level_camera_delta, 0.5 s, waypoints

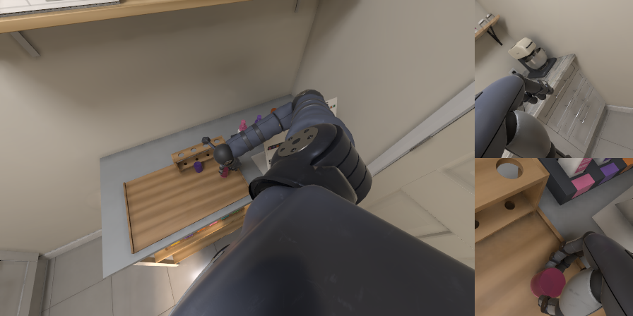R -61 656 389, -32 94 -13, 58 31 75, 32, tips 14 22 124, 24 69 126, 6 70 125, -10 44 56, -22 42 51. L -553 315 -188, -33 94 10, 90 34 -26, 96, tips 15 12 123, 21 -106 124, 4 -106 125, -13 -107 122, -28 -104 102. Base. Head -54 55. Camera 706, 0 82 57, 100 0 0

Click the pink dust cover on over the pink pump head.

R500500500500500500508t500495500i500505500m500505500r500499500l500500500 L500500500 B500500500 E500500
